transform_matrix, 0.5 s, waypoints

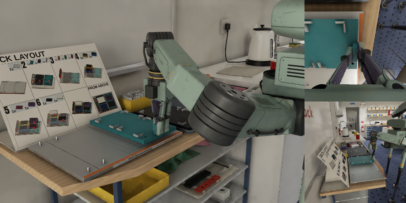R 528 176 53, 3 0 -100, -100 -1 -3, 12. Base. Camera -72 829 403, 66 -69 -29, -73 -69 -2
matrix: 0.008 -1.000 0.025 0.528 -1.000 -0.008 0.001 0.176 0.000 -0.025 -1.000 0.053; gripper: 0.012
base: 0.000 0.000 0.000

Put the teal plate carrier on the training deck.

matrix: 0.010 -0.999 0.036 0.527 -1.000 -0.010 -0.003 0.176 0.003 -0.036 -0.999 0.043; gripper: 0.006
